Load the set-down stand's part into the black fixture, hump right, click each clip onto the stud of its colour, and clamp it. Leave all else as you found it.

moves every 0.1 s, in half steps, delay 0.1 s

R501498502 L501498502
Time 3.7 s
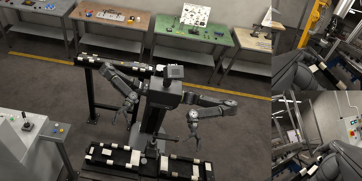C546 R504751419514542410407473473081t513490603i518589604m503589605r489590602l476588586e470729519 L616760392443539428420494560081t513510603i518411604m503411605r489410602l476412586e693738457

R501496502 L501496502
R501490502e499490498 L501490502e500492500
R501480504e499480498 L501480502e500480500
R501468504e499468498 L501468504e499468498
R501458504e499456498 L501458504e499458498
R501446502e502448499 L501448504e500450500
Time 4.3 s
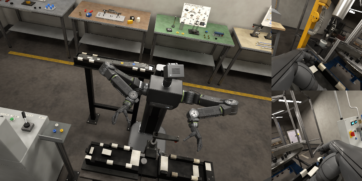C546 R504747419514542410407473473081t513490603i518589604m503589605r489590602l476588586e470724519 L615756392443539428420494560081t513510603i518411604m503411605r489410602l476412586e693734457

R501438502e502444501 L501438502e501446502
R501434502e503444503 L501434502e499444502
R501440502e502446501 L501438502e500446500
R501444502e500448500 L501444502e500448500
R501450502e499450498 L501450502e499450498
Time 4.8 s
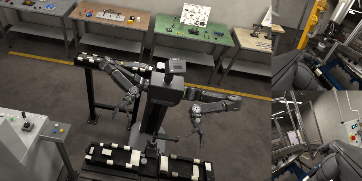C546 R504734419514542410407473473081t513490603i518589604m503589605r489590602l476588586e470712519 L615744392443539428420494560081t513510603i518411604m503411605r489410602l476412586e693722458

R501448502e499450498 L501450502e500450500
R501450504e499450498 L501450502e500450500
R501448504e500448500 L501446502e500450500
R501448504e500448500 L501448504e500450500
R501450502e499448498 L501450504e500450500
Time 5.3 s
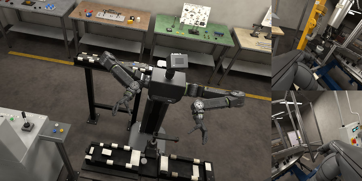C546 R504723419514542410407473473081t513490603i518589604m503589605r489590602l476588586e470702519 L615733392443539428420494560081t513510603i518411604m503411605r489410602l476412586e693711458

R501448502e499448498 L501448504e500450500
R501448502e499448498 L501448502e499450498
R501448504e499448498 L501448502e499450498
R501448504e499448498 L502448501e500448500
R501446504e500446500 L501446502e500448500
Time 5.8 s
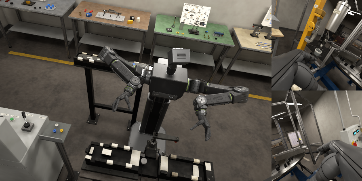C546 R504714419514542410407473473081t513490603i518589604m503589605r489590602l476588586e470693519 L615723392443539428420494560081t513510603i518411604m503411605r489410602l476412586e693702457

R501446502e502446499 L501446502e500448500
R501448502e501448498 L501448504e499450498
R501448502e499448498 L501448504e500448500
R501448502e499448498 L501448502e500448500
R501448504e499448498 L501448502e499448498
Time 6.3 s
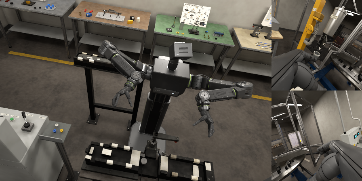C546 R504701419514542410407473473081t513490603i518589604m503589605r489590602l476588586e470679519 L616711392443539428420494560081t513510603i518411604m503411605r489410602l476412586e693689458

R501448504e499448498 L501448502e499448498
R501446504e499446498 L501446504e500448500
R501446502e499446498 L501446504e500448500
R501450502e499448496 L501452504e499448498
R501460502e498452494 L501460502e499452496
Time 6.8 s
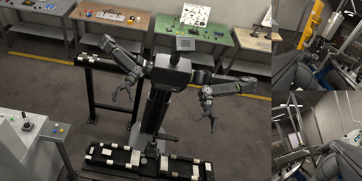C546 R504690419514542410407473473081t513490603i518589604m503589605r489590602l476588586e470668519 L615700392443539428420494560081t513510603i518411604m503411605r489410602l476412586e693678457

R501472504e498464494 L501472502e499464496
R501484504e499478496 L501484502
hold
hold
hold
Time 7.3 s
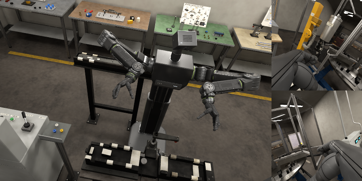C546 R504686419514542410407473473081t513490603i518589604m503589605r489590602l476588586e470664518 L615695392443539428420494560081t513510603i518411604m503411605r489410602l476412586e693673457

hold
Li499500500m500508500r500503501
Li497500500m500529494r500520500l501510505
R501498502 Li496500500m501546476r501549484l504536503
Li496500500m502540464r502550462l506553484
Lm502521468r502530458l504541461
Lr501508471l502517463
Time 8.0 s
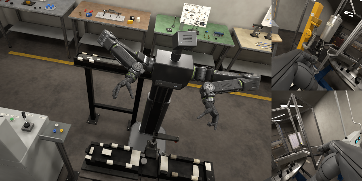C546 R504686419514542410407473473081t513490603i518589604m503589605r489590602l476588586e470664518 L615695392443539428420494560064t513510603i514411604m504457582r490459585l480451588e693673457

Lm500502494l500501481
Lm500501496r500500496l500499495
Lr500500498l500499498
Ri499500500m500492500r500497501
Ri497500500m500471494r500480500l501490505
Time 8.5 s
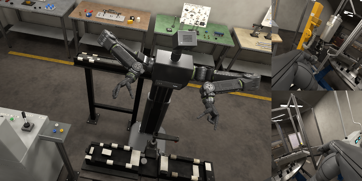C546 R504686419514542410407473473081t513490603i518589604m503589605r489590602l476588586e470664518 L615695392443539428420494560061t513511603i513411604m505464563r491466556l482467551e693673457

Ri496500500m501454476r501451484l504464503
Ri496500500m502460464r502450462l506447484
Rm502479468r502470459l504459461
Rr501492473l502483463
Rm500498494l500499481
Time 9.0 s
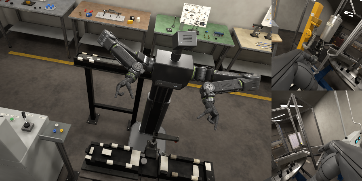C546 R504686419514542410407473473061t513490603i513589604m505538571r491534568l482533571e470664518 L615695392443539428420494560061t513511603i513411604m505464563r491466555l482467550e693673457

Rm500499496r500500498l500501495
R501502504501500498500t500503501i500492501r500500496l500501498 L500500506502500501500t500496501i500508501
R503512510507498488500t500508501i500486494e503496512 L495510512509502504500t500492501i500514494e500492506
R506528517515496471500t500511497i500485489e502500522 L487524522519506510500t500489497i500515489e499482513
R515552525527492443500t500511492i500489487e486524526 L477548537538512519500t500488491i500511488e499480519
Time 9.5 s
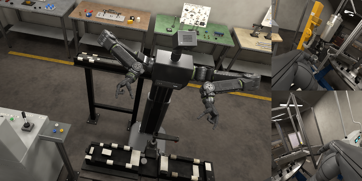C546 R504687419516543411407477472048t513495605i513576602m505536563r491533556l482533550e470663520 L615696393442541429420491560048t513504604i513424602m505464563r491466555l482467550e692672458

R527568532535488421500t500511487i501491492 L464564551553516528500t500488487i501509493e501488512
R544572534540484401500t500510489i501490497 L450572563567520536500t500490489i501510497e507508502
R560560532540482391500t500512494i501489500 L439570567575520543500t500489494i501509499e508524490
R574536530536480383500t501511498i501489501 L431558576579520550500t501490498i501511500
R584510530533478380500t501511499i500495500 L428542583581518557500t501489500i500505500
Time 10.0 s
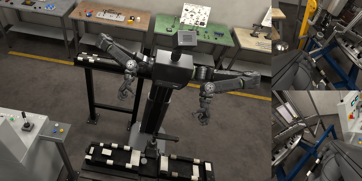C546 R513700426553542426417544466021t513514591i514559592m505536563r491533555l482533550e462679524 L605711405424549457435449556022t513486591i514440592m505464563r491466555l482467550e693673458

R584482530529480379500t501509500i500496500 L428520589583516563500t501492500i501505500
R578458531524482378500t501506500i500498500 L427496591586512569500t501494500
R565434529522486377500t500501500i500497499 L428470589587508574500t500501500i500503499
R549416522519488375500t500502497i502491496m500500498r500501499l501500499 L434448579590504578500t500498498i501509496m500500498r500500499l501500498
R526402514519492375500t500499500i500499500m500501500r500501500l501500500 L441424561591498582500t500501500i500501500m500499500r501500500l501500500e513544493
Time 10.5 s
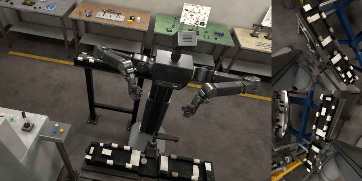C546 R531693432578492439490596474008t514524591i515553591m505536562r491533555l482533550e458698523 L588711424403523488476404511009t514477591i515447591m505464562r491466555l482467550e695681455

R506396507521496375500t500503499i500498499 L453408541594490583500t500498499i500502500r501500500
R481394499524500376500t500501501i499504502m500500501r500500501 L468394519596484583500t500499501i499496502m500500501r500500501
R461398492526502376500 L484390496595478581500
R440408483528506377500 L501392473597474578500
R424422476532508378500i500501500 L516398450598470574500
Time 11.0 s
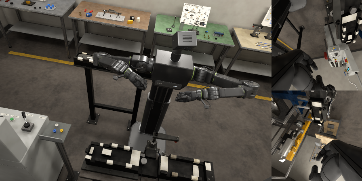C546 R528669431546442433572569489006t514526590i515553592m505537562r492534556l482533550e457711521 L579690430406475476534422447007t514475591i515447592m505464562r492466556l482467550e698691454

R411440467537508381500 L532412432601468569500
R404460463542506382500 L543428419601466565500
R402482455546504383500 L555448409602466558500
R405502452551502386500 L562468403603466554500
R412524448553500387500 L568490404604466550500
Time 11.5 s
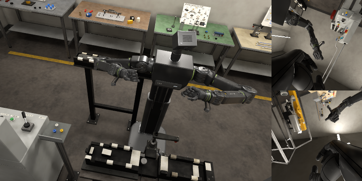C546 R507659423491450414599491495007t514526591i515553592m505536562r492534556l482533550e458717521 L587673412432472432571498430008t514475591i515447592m505464562r492466556l482467550e700702455

R422542446558498388500e499492496 L572508405603468548500
R436562446563498391500 L576526410605468545500
R450578449565496392500 L577542416607470545500
R465592453568494396500 L576560428610470542500
R481600459571492399500 L575572439611472539500
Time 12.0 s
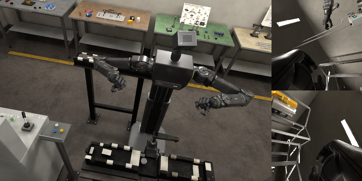C546 R491673410475509404563426477007t514526591i515553592m505536562r492534556l482533550e458713520 L603679392453516413572564473008t514475591i515447592m505464562r492466556l482467550e702710458

R498606469574492404500 L571584455613472539500
R513610480577492408500 L567594472615474536500
R533608491577490416500e518356499 L559600495617478536500
R550602501577486422500 L552602516618484533500
R565592512577482430500 L539596539620490531500
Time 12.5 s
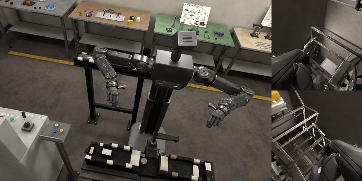C546 R493695405505561421515421440007t514526591i515553592m505536562r492534556l482533550e458694522 L616698385456565438552575541008t514475591i515447592m505464562r492466556l482467550e705709463

R576582524577476437500 L528586559617496530500
R584568536572472444500 L517566572608502526500
R586552544567470449500e626322422 L510546572591508524500
R581538549560470460500e610376424 L504526557565508518500
R570528546552470468500e577430437 L502514539540508512500
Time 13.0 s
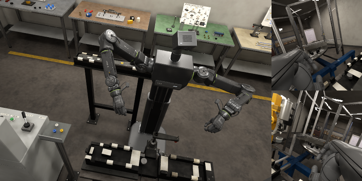C546 R512714412553580471501466406007t514526591i515553592m505536562r492534556l482533550e479652509 L621716399439579504538524589008t514475591i515447592m505464562r492466556l482467550e708708469

R549518539538476478500e543468458 L497506521520504505500
R528510528524484488500e521486476
Re507494488
hold
hold
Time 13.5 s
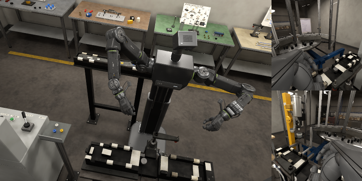C546 R521718418565576496510486401007t514526591i515553592m505536562r492534556l482533550e485648504 L621718403437576516540514591008t514475591i515447592m505464562r492466556l482467550e708708470

hold
hold
R501500502 L501498502
hold
hold
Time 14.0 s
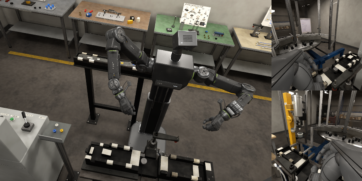C546 R521718418565576496511486402007t514526591i515553592m505536562r492534556l482533550e485648504 L621718403437576516540514591008t514475591i515447592m505464562r492466556l482467550e708708470

L500496506
hold
hold
L499498502
hold
hold
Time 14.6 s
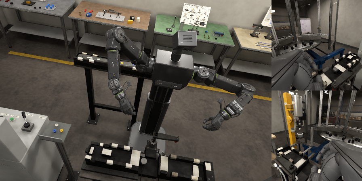C546 R521718418565576496511486402007t514526591i515553592m505536562r492534556l482533550e484648504 L621717403437576516540514591008t514475591i515447592m505464562r492466556l482467550e709708470

hold
R497494503499502498500
R489480497494508493500
R474454486485522483500
R455426479476536473500e457534559
R436400477471550460500e444552579
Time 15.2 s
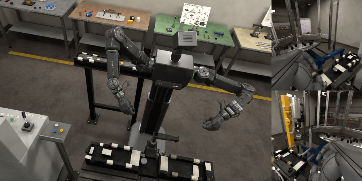C546 R519713416568572488502481402007t514526591i515553592m505536562r492534556l482533550e481651510 L621717403437576516540514591008t514475591i515447592m505464562r492466556l482467550e709708470

R421384481469558446500e432576590
R413378492474560430500e423606592 L499498504
R418386501481552418500e418636583
R434410509492540415500e420664560
R458460507504524435500e427684527
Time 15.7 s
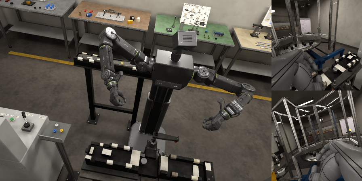C546 R503688412579532447453475415007t514526591i515553592m505536562r492534556l482533550e466672528 L621717403437576516540514591008t514475591i515447592m505464562r492466556l482467550e708708470

R488530501517506477500e440688491
R524592496529484524500e455672456
R555622496532462558500e477640434
R580624504525446572500e488608421
R591608516519436572500e497584418
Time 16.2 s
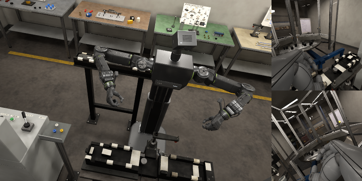C546 R503699412580540455456488411007t514526591i515553592m505536562r492534556l482533550e457705520 L620717403437576516540514591008t514475591i515447592m505464562r492466556l482467550e708708469

R591586524511432565500e504560418
R580562529506436554500
R560542526502448541500
R536524520501464527500
R518512512
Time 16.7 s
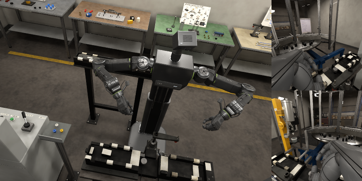C546 R520717417568573492505486401007t514526591i515553592m505536562r492534556l482533550e458715507 L621717403437576516540514591008t514475591i515447592m505464562r492466556l482467550e709708470

hold
hold
hold
hold
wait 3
R499498504
